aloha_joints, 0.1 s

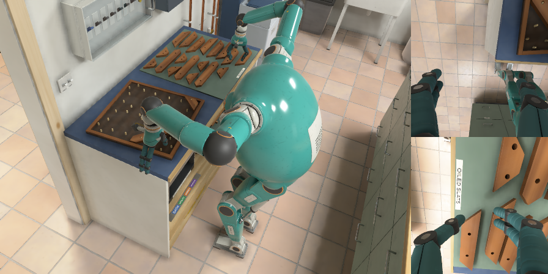R joints 67 114 -78 100 109 -58 -10, 350 -573 71, 1 1 -100, 98 17 1, 50, tips 0 -34 145, 12 33 147, -12 33 147. L joints 73 129 -52 130 -62 78 -65, 301 415 224, 0 -1 -100, 0 -100 1, 126, tips 0 75 145, 12 -74 147, -12 -74 147. Torso joints 433. Base. Camera -177 1136 1209, 26 -65 -71, -90 -43 6
[1.276, 2.257, -0.908, 2.274, -1.091, 1.353, -1.129, 1.00, 0.000, 0.075, 0.145, 0.012, -0.074, 0.147, -0.012, -0.074, 0.147, 1.168, 1.997, -1.362, 1.749, 1.901, -1.018, -0.183, 0.39, 0.000, -0.034, 0.145, 0.012, 0.033, 0.147, -0.012, 0.033, 0.147, 0.433, 0.000, 0.000, 0.000]

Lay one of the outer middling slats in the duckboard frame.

[1.275, 2.256, -0.908, 2.274, -1.091, 1.354, -1.128, 1.00, 0.000, 0.075, 0.145, 0.012, -0.074, 0.147, -0.012, -0.074, 0.147, 1.129, 1.980, -1.396, 1.550, 2.008, -1.017, -0.312, 0.40, 0.000, -0.034, 0.145, 0.012, 0.033, 0.147, -0.012, 0.034, 0.147, 0.433, 0.000, 0.000, 0.000]
